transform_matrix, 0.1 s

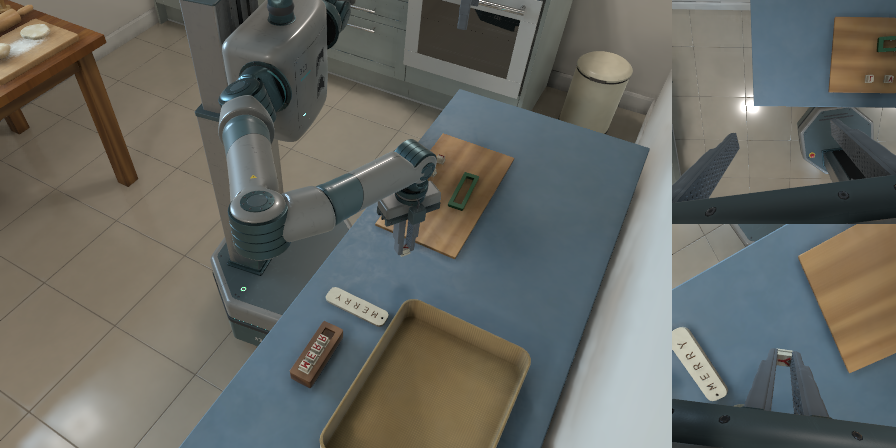R 492 -323 877, 0 0 -100, 70 72 0, 19. L 448 342 1112, 0 0 -100, 0 -100 0, 128. Base. Camera 678 -1167 1890, -26 62 -74, 93 37 -1
right matrix: -0.717 0.697 0.001 0.492 0.697 0.717 0.003 -0.323 0.001 0.003 -1.000 0.877; gripper: 0.019
left matrix: 1.000 0.001 -0.001 0.448 0.001 -1.000 -0.002 0.342 -0.001 0.002 -1.000 1.112; gripper: 0.128
base: 0.000 0.000 0.000

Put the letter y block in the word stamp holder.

right matrix: -0.542 0.840 0.001 0.470 0.840 0.542 0.003 -0.385 0.002 0.002 -1.000 0.876; gripper: 0.010
left matrix: 1.000 0.001 -0.001 0.448 0.001 -1.000 0.000 0.342 -0.001 0.000 -1.000 1.112
